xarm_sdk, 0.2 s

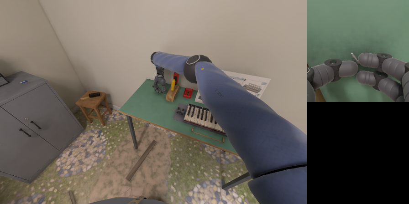R 1002 117 14, 6 0 -100, 49 87 2, 0, tips 0 -12 158, 15 10 160, -15 9 159. Base. Camera 132 7 704, 71 14 -69, 19 -98 -1
arm.set_servo_cartesian([1002.1, 117.1, 13.9, 178.6, 3.0, 150.8])
arm.set_gripper_position(0)
arm.move_thumb(0.0, -11.6, 158.2)
arm.move_index(15.2, 9.8, 159.8)
arm.move_middle(-15.2, 8.8, 159.2)
base.move(0.0, 0.0, 0.0)

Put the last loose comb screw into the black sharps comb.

arm.set_servo_cartesian([1003.0, 117.2, 19.7, 178.6, 3.0, 150.8])
arm.move_thumb(0.0, -10.2, 157.5)
arm.move_index(15.2, 8.4, 160.0)
arm.move_middle(-15.2, 9.1, 159.2)
